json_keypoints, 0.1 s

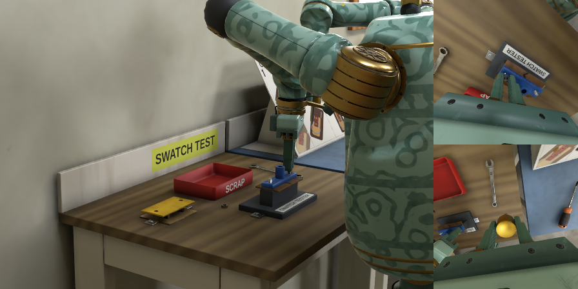R 406 -287 1061, 1 1 -100, 0 -100 -1, 37. L 353 -70 946, 2 0 -100, -34 94 -1, 12. Base. Camera -387 1345 1387, 54 -81 -24, -83 -55 1
{"right": {"points": [405.6, -288.1, 1180.9, 406.2, -258.7, 1061.1, 406.2, -315.8, 1060.7]}, "left": {"points": [351.5, -70.1, 1065.8, 348.0, -55.3, 945.8, 358.9, -85.3, 946.0]}, "base": [0.0, 0.0, 0.000]}

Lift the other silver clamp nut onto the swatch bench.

{"right": {"points": [404.8, -287.7, 1182.2, 405.5, -260.9, 1062.4, 405.5, -312.9, 1062.1]}, "left": {"points": [351.1, -69.8, 1066.4, 348.2, -59.9, 946.4, 355.0, -78.7, 946.4]}, "base": [0.0, -0.1, 0.000]}
